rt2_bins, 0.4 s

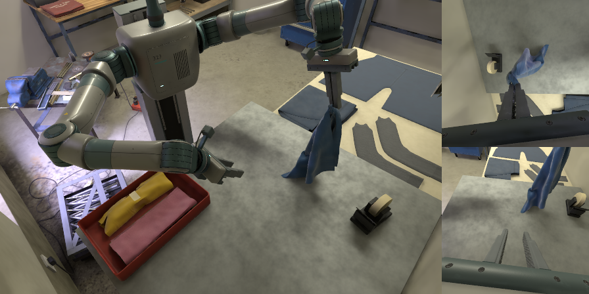R 678 -80 192, -5 67 -74, 100 9 2, 37. L 748 252 328, 34 7 -94, -92 -17 -35, 3. Base. Camera 1130 -391 887, -58 35 -73, 56 83 -5

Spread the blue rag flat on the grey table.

0 117 128 131 156 128 101 181 119 106 161 129 121 129 253 128 128 128
